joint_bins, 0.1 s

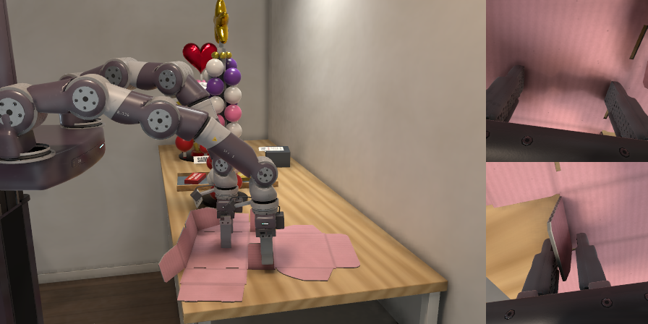R joints -7 81 15 31 -1 50 9, 613 -122 39, 5 0 -100, 2 100 0, 24. L joints -16 72 9 74 0 25 16, 500 61 15, 0 0 -100, 1 100 0, 94. Torso joints 785. Base. Camera 584 -1220 572, -3 97 -25, 100 2 -1

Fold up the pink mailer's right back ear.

128 128 128 128 128 128 127 65 128 128 128 128 128 128 128 255 128 128 128 128
